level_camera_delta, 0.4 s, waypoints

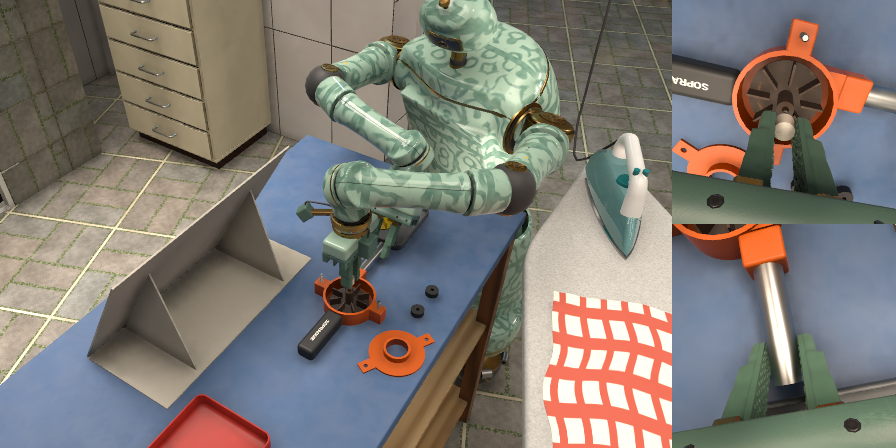R 85 883 937, -30 84 -46, -84 0 55, 24. L 26 823 801, 1 100 -1, 54 0 84, 15. Base. Camera 1722, 0 66 76, 100 0 0

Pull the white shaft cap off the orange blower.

R501500501498500501524 L539490511500500500485 B500500500
